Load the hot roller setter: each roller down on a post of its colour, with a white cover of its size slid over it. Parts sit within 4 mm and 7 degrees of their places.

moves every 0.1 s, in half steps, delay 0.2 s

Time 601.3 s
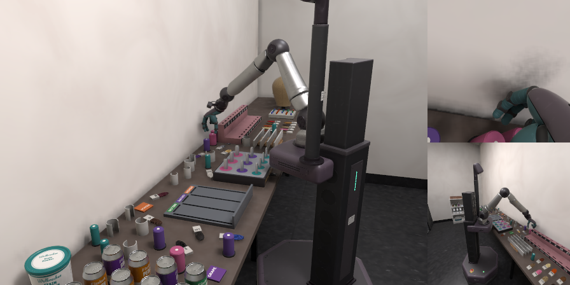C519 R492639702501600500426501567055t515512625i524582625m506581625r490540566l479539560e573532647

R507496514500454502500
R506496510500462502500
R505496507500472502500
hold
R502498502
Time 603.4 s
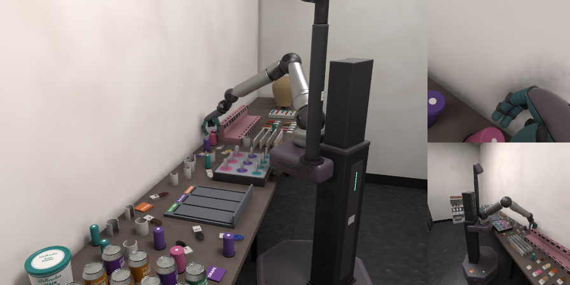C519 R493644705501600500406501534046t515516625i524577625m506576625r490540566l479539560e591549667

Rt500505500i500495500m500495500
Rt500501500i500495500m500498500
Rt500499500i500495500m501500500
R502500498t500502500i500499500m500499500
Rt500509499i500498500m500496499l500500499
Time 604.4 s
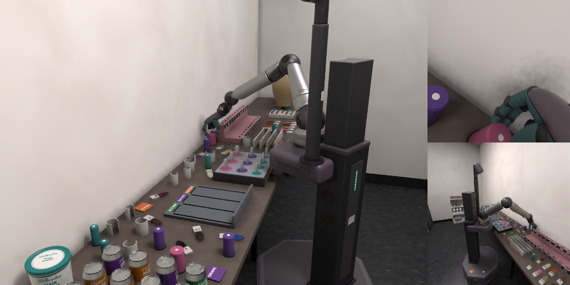C519 R493647705501600500406501534034t516521624i524569626m506571625r490540563l479539557e590550668

R503430497r500500497l501501498
R510408494r500501497l500500498e530464476
R520394482t500511498l500500498e542452466
R531392468t500513497i499494498m500493498r500501497l500500498e550444458
R543410454t500514497l500501498
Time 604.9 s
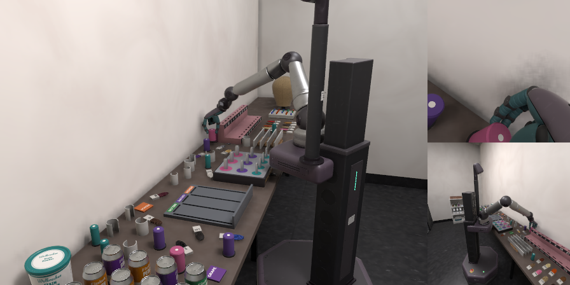C519 R494639704501600500406501534034t516521624i524569626m506570625r490540559l479540554e592546665

R548432447t501515497m500492498r500501498
R545456450l500501499
R537472461r499501499l500501499
R524484474i499493499r499501499
hold
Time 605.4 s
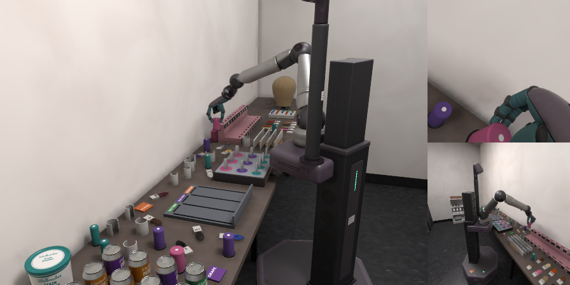C519 R501623697500600500406500534033t515521624i523569625m506570626r490542556l478541552e602536656

hold
hold
hold
B500500501
B496503507
B488507520
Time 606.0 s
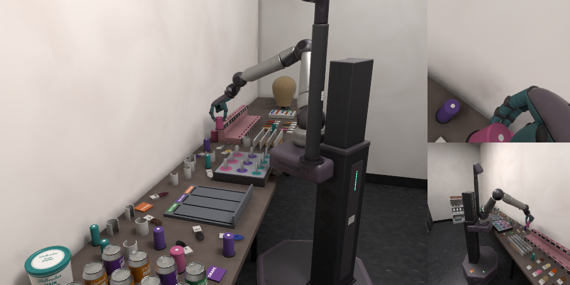C519 R504621694501600500406501534033t515521624i523568626m506570626r490543556l478542551e604533654

B478512536
B469516550
B462519560
B457521568
B454522574
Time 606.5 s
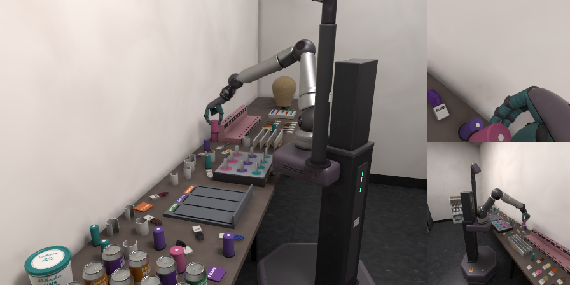C519 R496621675501600500403501525033t515521624i523568626m506570626r490543556l478542551e600533644

B453523577
B453523576
B456521571
B461519564
B468516554
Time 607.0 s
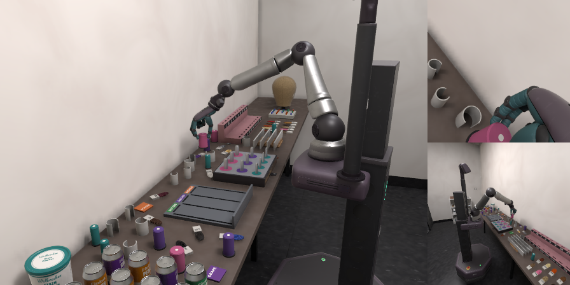C519 R483621617501600500400501498033t515521624i523568626m506570626r490543556l478542551e591533615

B475513541
B484509527
B493504512
hold
hold
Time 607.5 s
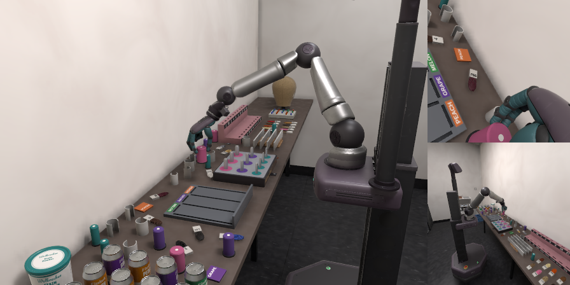C519 R484621577501600501402501481033t515521624i523568626m506570626r490543556l478542551e590533594

hold
R502496498500500502500
hold
hold
hold
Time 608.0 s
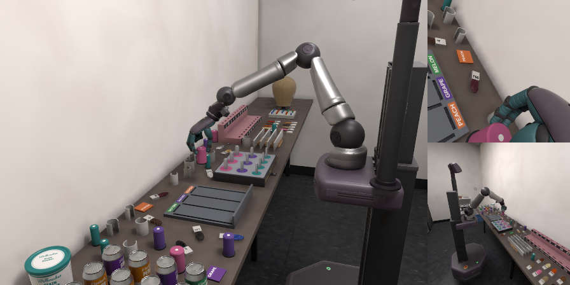C519 R484621577501600500402501480033t515521624i523568626m506570626r490543556l478542551e591533594

R517494516500508500500
R533490536500516500500
R556482563500528500500
R574478585500538500500
R587476600500546500500
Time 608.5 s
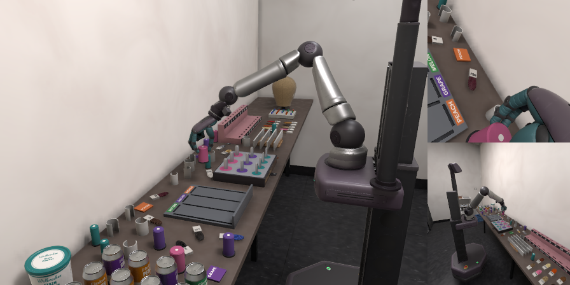C519 R486620580500600500401500485033t515521624i523568626m506570626r490543556l478542551e592532593

R595474608500550500500
R598474613500552500500
R598474613500552500500
R594484606500550498500
R584498594500544498500
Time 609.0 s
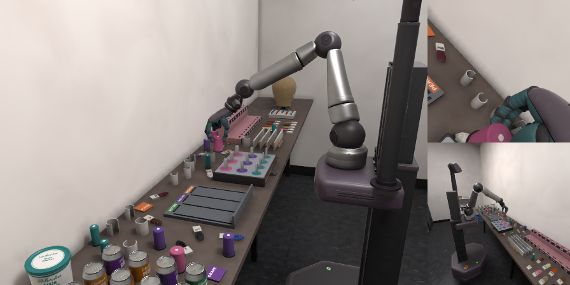C519 R503616599500600500401500516033t515521624i523568626m506570626r490543556l478542551e606523586

R563514571500536498500
R541524546502526500500
R524522523
R510512508502508500500t500514497i500493498
hold
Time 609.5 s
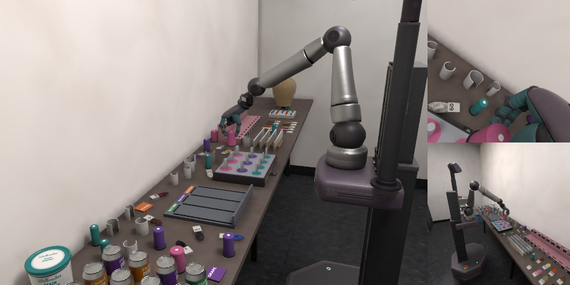C519 R516617615500600500409500541033t515521624i523568626m506570626r490543556l478542551e612519578

hold
hold
hold
R498516500500500498500
R496534501
R496546501
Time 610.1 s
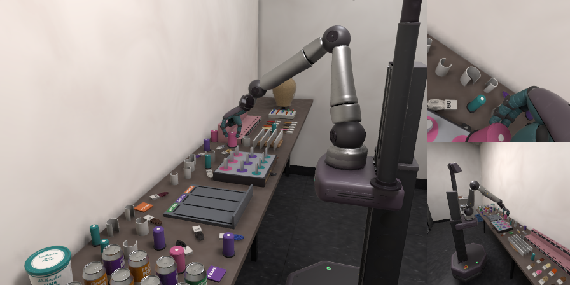C519 R517618616500600500410500543033t515521624i524568625m507570626r490543556l478542551e611518577

R498550500502500498500
R500548500
R500546498
R502546500
R502546498
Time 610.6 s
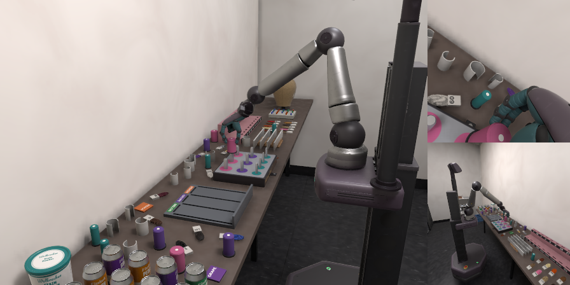C519 R516626616501600501410501543033t515521624i524568625m507570626r490543556l478542551e606520580

R502544498
R502536498
R502524498
hold
hold
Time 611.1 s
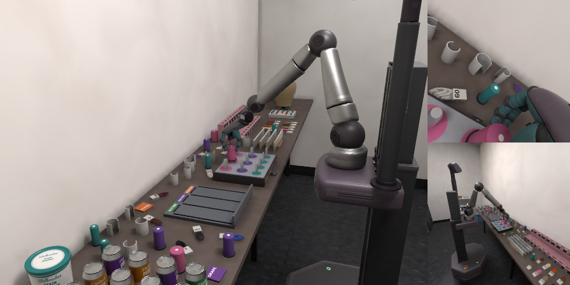C519 R516635616502600501410501543033t515521624i524568625m507570626r490543556l478542551e600522581

Rt502515497m499492497
hold
hold
Rt500507499i499497499m500496499
Rt499500500i500500501m501500500
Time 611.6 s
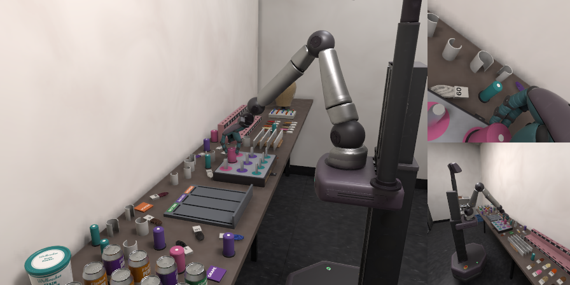C519 R516637616501600501410501543033t516521624i524568625m506570625r490543556l478542551e599522581

Rt499498500i500502500m501503500
Rt499496500i500504500m500504500
Rt500492500i500511500m500509500r500499502l500499501
Rt500494500m500507500r500498506l501498505
Rt500498500i500506500r500499505l500499503
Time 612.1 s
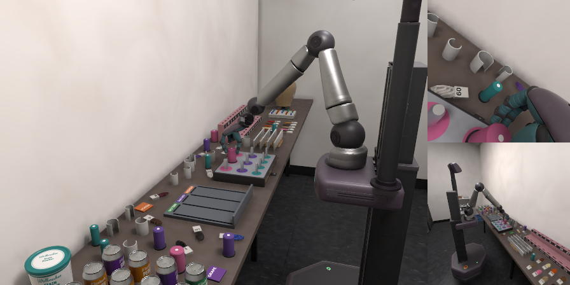C519 R516637616501600501410501543038t515519625i524570625m507573625r490543556l478542551e599522581

Rr500499503l501498505
Rr500500502l501499504
R500498500i499500500
R500486500r500500502
R500464500r500500502l500500502
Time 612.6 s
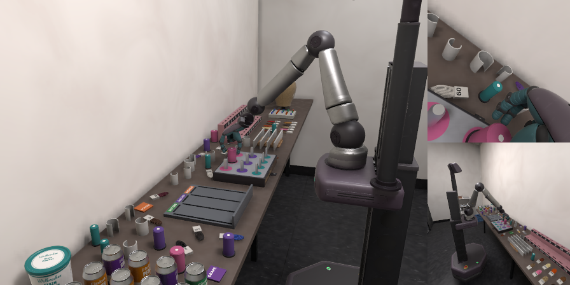C519 R516637616502600501410501543051t515514625i524579626m507580625r490540561l478539557e599522581

R502444482500494500500r500500502e548490496
R500432451500484502500r500500502e561486491
R497440411500472500500t500504500i500498500m500498500
R493460380500466500500t500508499i500496499m500496499r500500499l501500498
R491482359498462500500t500503500i500498500m500498500r500500501l501500500
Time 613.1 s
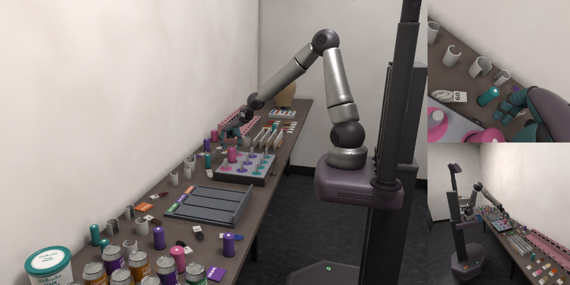C519 R516630614501600501409501540050t515514625i523579626m507580625r490541565l478539560e604521581

R490496348498460502500t500498500i501500500
R490502345498460502500i500501500m500501500l500500501
R491504343498460502500i500501500
R491506343498460500500
R490506345500460500500
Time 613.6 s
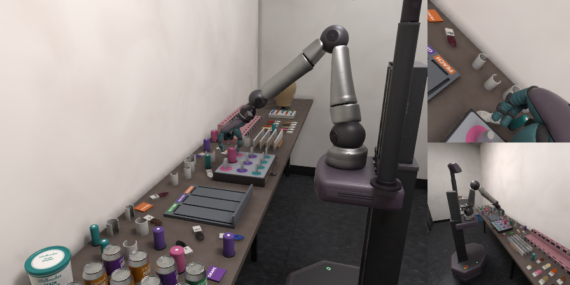C519 R514626588501600501401500517046t515517624i524577625m507577625r490540566l479539560e609518576

R492506345500460500500
R492506345500460500500
R492506345498460500500
R490506345498460502500
R490506345498460502500
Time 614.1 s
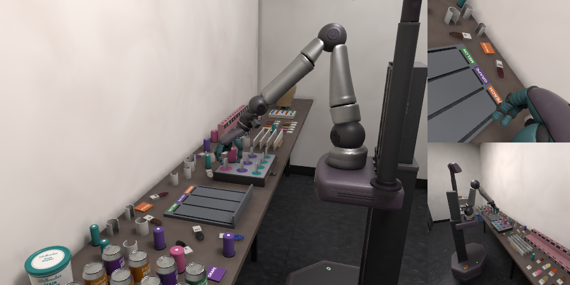C519 R512627558500600502400501490047t515516624i524578625m507578625r490540566l479539560e605516570

R490506345498460502500
R490504345498460500500
R490504345498460500500e431512477
R490506345500460500500e428516474
R492506345500460500500
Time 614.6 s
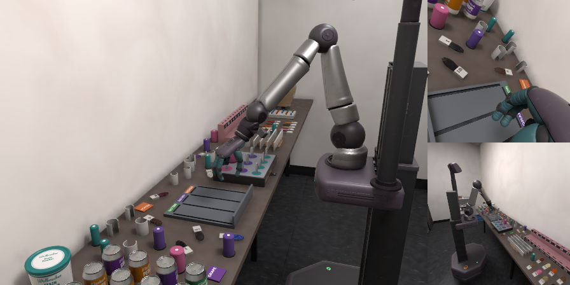C519 R510628527500600501407500464047t515516624i524578625m507578625r490540566l479539560e595517565

R492506345500462502500
R492504345498462502500
R492506345498460500500
R492506345498460500500
R493510351498462500500
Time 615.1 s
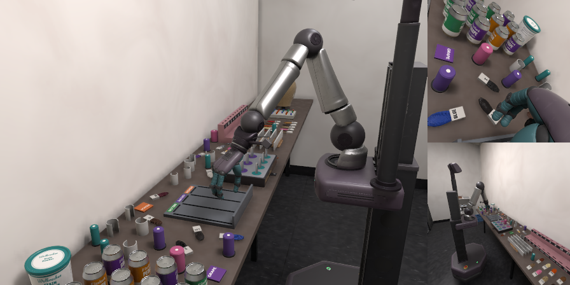C519 R508629497500600501419500441047t515516624i524578625m507578625r490540566l479539560e580520559

R493516363498464502500
R495524389500470502500
R496530421500476502500
R499528455500484500500
hold
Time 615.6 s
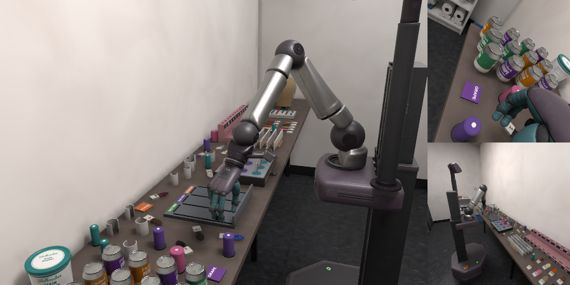C519 R506632469500600500437500423047t515516624i524578625m507578625r490540566l479539560e563529551

R502508492
R502502498
hold
hold
hold
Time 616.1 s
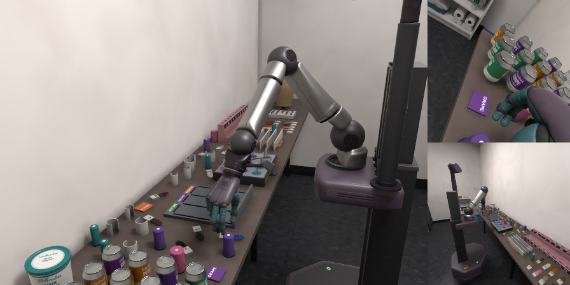C519 R506636463500600500442500418047t515516624i524578625m507578625r490540566l479539560e558533549

hold
hold
R502498502
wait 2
R504514501
R506530499
R508546500500498502500
R506550499t500505500i500495500m500495500
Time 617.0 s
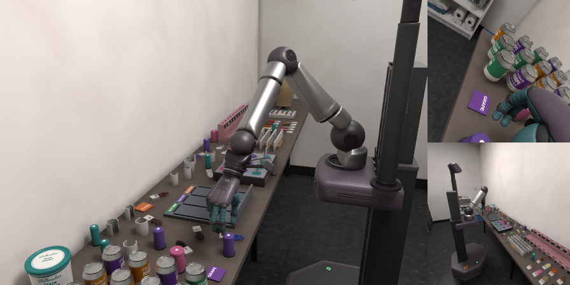C519 R506637463500600500442500418047t515516624i524578625m507578625r490540566l479539560e558533549

R504546501
R502540500t500505500i500495500
R502526500t500505500i500495500m500495500
Rt500504500i500495500
Rt500504500i500495500m500496500
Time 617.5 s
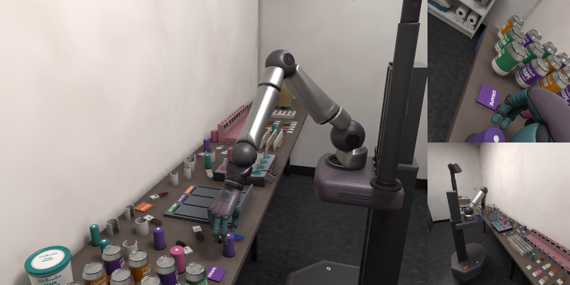C519 R506646463500600500443500418037t515521624i524572625m507573625r490540566l479539560e555535544

Rt500505500i500495500m500496500
Rt500505500i500495500m500496500
Rt500500499i500499500m500498500
Rt500506498i500497499l500500499
Rt501512497i499495498m500496498r500500497l500500497
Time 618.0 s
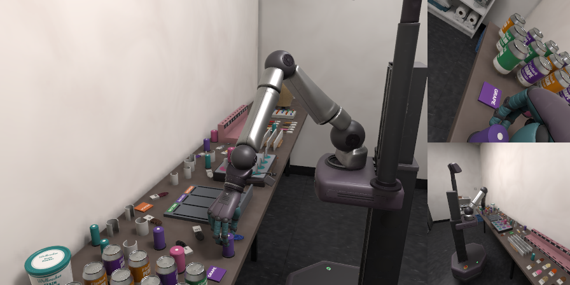C519 R506647463499600500443500418028t515524625i524567626m507567625r490540566l479539560e555536543

Rt501516496i499493498m499494498l501500497
Rt502515497r500500497
R502494502i499492498r500500497l501501497
R502476502500502500500m500494498
R501452506500504500500r500500497
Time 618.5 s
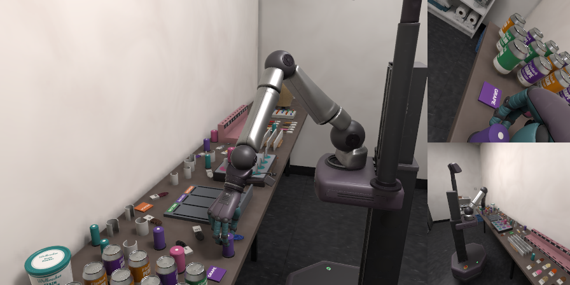C519 R506647463499600500443500418026t515526624i524566625m506567625r490540563l479539557e555536543

R496424526500508500500r500501497l500500498e530476549
R491408551500514500500e543468568
R484408585500518500500r500501497l500500498e553468585
R478418610500522500500
R474436629500522500500
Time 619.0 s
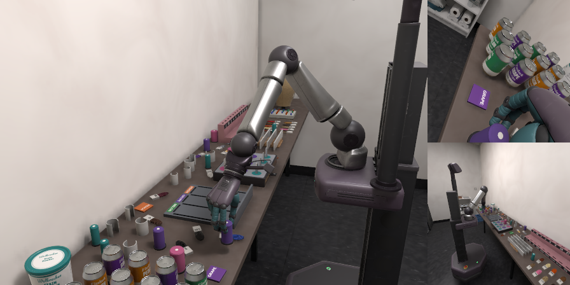C519 R505636467499600500439500421026t515526624i524566625m506567625r490541559l479540553e559532548

R472452639500522500500r500501499l500501499
R469464645500522500500
R470474647500522500500
R472478647500522500500
R476482650500524500500
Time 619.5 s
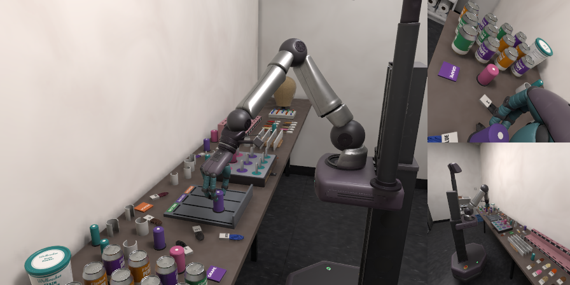C519 R500625492499600500428499431026t515526624i524566625m506567625r490542557l478541551e570528566

R484484650500524500500
R494484652500524500500e562508573
R506486653500522500500e571508570
R516486653500522500500e577508568
R527486651500522500500
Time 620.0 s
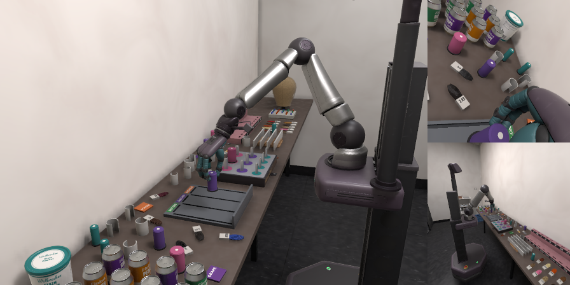C519 R495622521499600500418499443026t515526624i524566625m506567625r490542557l478541551e581528580

R536484649500522500500
R544484647500524500500
R551484644500524500500
R558484641500524500500
R562484638500522500500
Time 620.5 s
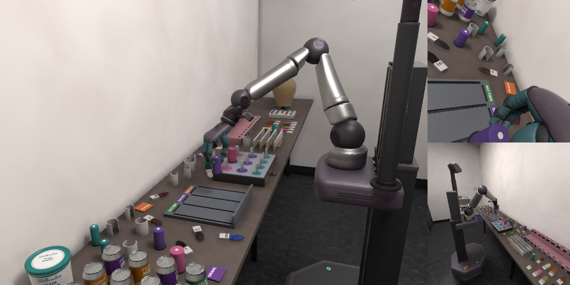C519 R501619550499600500410499456026t515526624i524566625m506567625r490542557l478541551e597529592

R567486635500522500500e605514527
R571486634500522500500e604518520
R576486633500522500500e603518514
R581486630500522500500e601518505
R583486628500522500500e600518501
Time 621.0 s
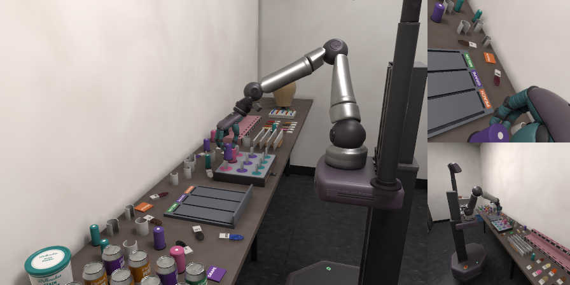C519 R512617577498600500405498470026t515526624i524566625m506567625r490542557l478541551e617531597

R584490624502524498500e593520497
R580498615502522500500e582522497
R572510601500520500500
R553522575500516500500
R535530548
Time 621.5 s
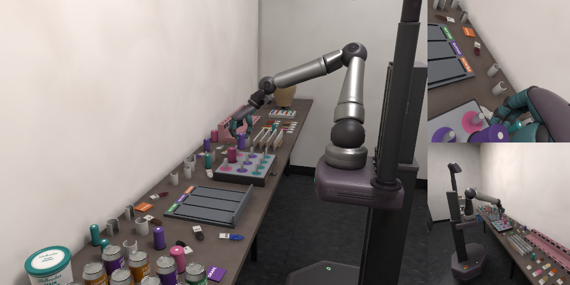C519 R528615602498600501401498485026t515526624i524566625m506567625r490542557l478541551e637535598

R517526524500506498500
hold
hold
hold
hold
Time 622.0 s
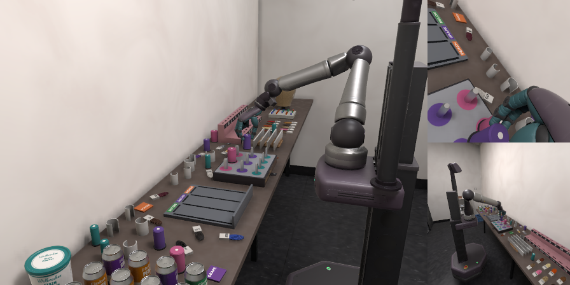C519 R533620610499600500400499491026t515526624i524566625m506567625r490542557l478541551e642538599

hold
hold
R501498496
R499500496
hold
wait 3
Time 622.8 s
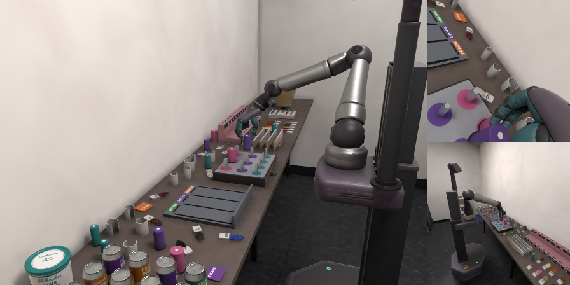C519 R533620610499600500400499491026t515526624i524566625m506567625r490542557l478541551e642537599

R502514498
R504530501
R504542501
R502544500
R500544498
R500544498502500500500
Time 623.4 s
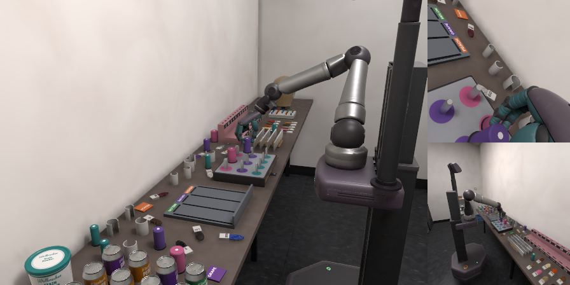C519 R533624610499600500400499491026t515526624i524566625m506567625r490542557l478541551e641538600

R500544498
R500544498
R502542498
R500536498
R502524498
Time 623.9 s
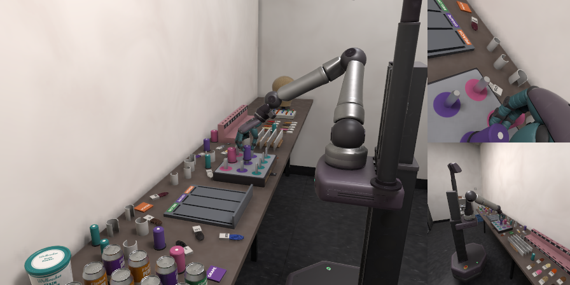C519 R533633610499600501400499491026t515526624i524566625m506567625r490542557l478541551e638540603

hold
hold
R500502498
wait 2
R500500500t501510498i498493498m500495498r500501499
R500498500t500503499i499498499m500498499
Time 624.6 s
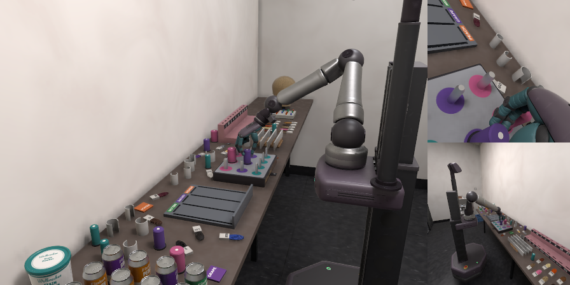C519 R533637610499600501400499491026t515526624i524566625m506567625r490542557l478541551e637541604

R500496500t500499500i500501500m500501500r500499500
R500492500t500497500i501503500m500503500r500499500
R500476498t500496500i501505500m500505500
R497454495t500493500i500509500m500508500r500498503l500500503
R482434478t500495500i499506500m500506500r500499506l500499503
R462424457t500495500i499505500m500505500l501498506
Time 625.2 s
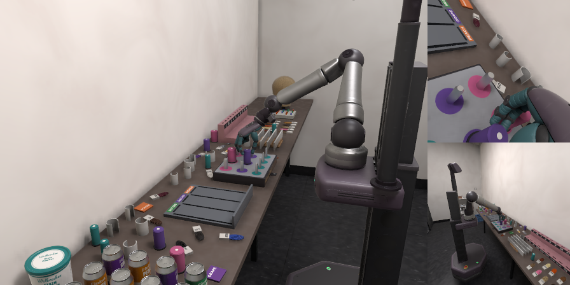C519 R533636610499600501400499491032t515523624i524570625m506570625r490542556l478541551e637541604

R439432430t500493500i500506500m500507500r500500503
R419448409500498500500r500500502l501499504
R410464395i500504500r500500502l500500502e407452466
R405476388l500500502e399456464
R406482384500498500500r500500502e397460457
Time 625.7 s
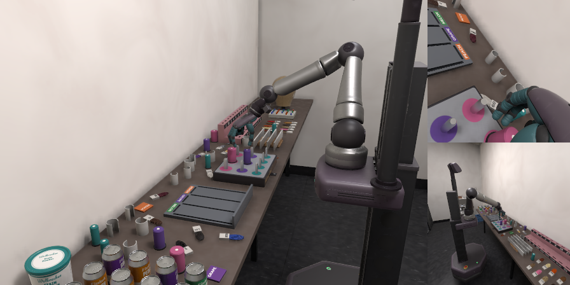C519 R526624602499600501400499491052t515513624i524580625m506580625r490540562l479539558e632533598

R409484380r500500502e395460447
R412486377500498500500e397464439
R417486374e399468435
R421488373e404472432
R423490371500498502500e407478429
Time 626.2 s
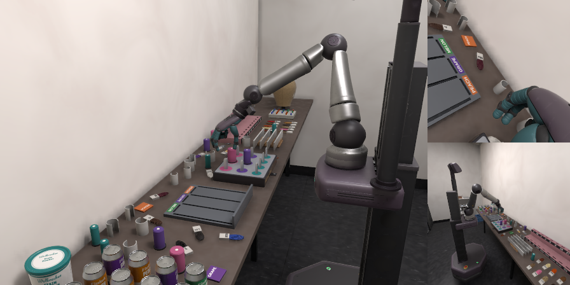C519 R508620579500600501401500489055t515512624i524581625m506582625r490540566l479539560e612525589

R428494368
R430494366500498502500
R435498363500498500500
R440498362
R444502359500498500500
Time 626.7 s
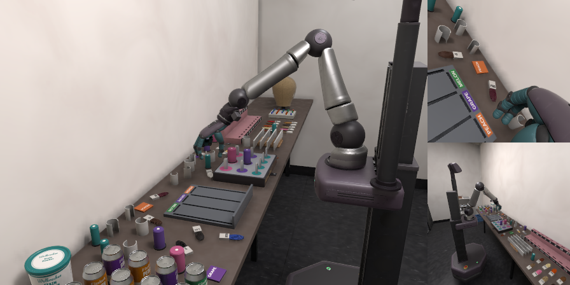C519 R492619554500600500401500488055t515512624i524581625m506582625r490541566l479539560e593521575

R449504358
R453506357500496502500e429514432
R457508356e431518432
R461510357
R464512355
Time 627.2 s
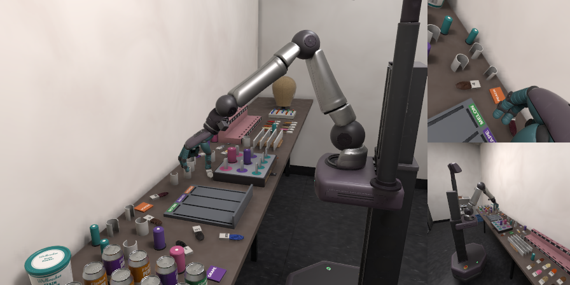C519 R481620527500600500401500487055t515512624i524581625m506582625r490541566l479539560e578521561

R468514354500498500500
R472514353
R478518354
R482518353500498502500e448542419
R487520352e450546420
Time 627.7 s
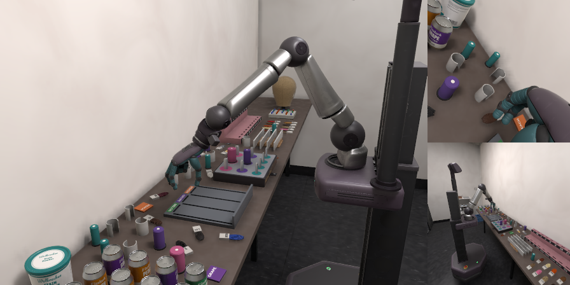C519 R474622499500600500401500486055t515512624i524581625m506582625r490541566l479539560e566526547

R489522352500498502500e453550416
R493524353
R497526354500496500500
R498532365
R500536384
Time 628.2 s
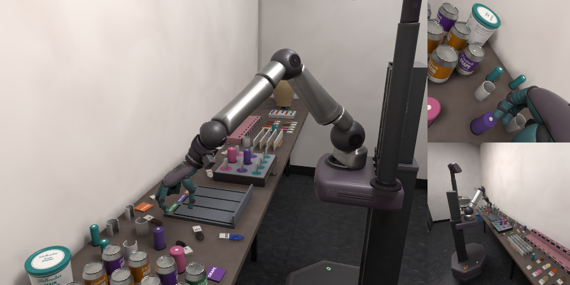C519 R470627470500600500401500485055t515512624i524581625m506582625r490541566l479539560e556535531

R502540415
R501538447
R502528474
hold
hold
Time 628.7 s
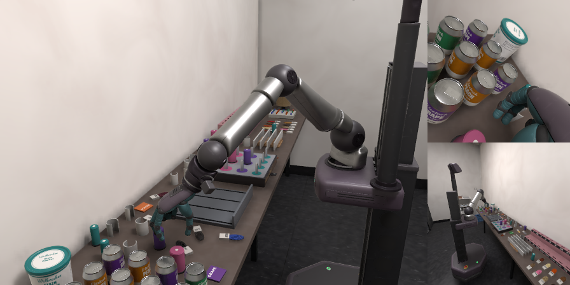C519 R470634449501600500401501483055t515512624i524581625m506582625r490541566l479539560e551545516

hold
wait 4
R503496503
hold
hold
hold
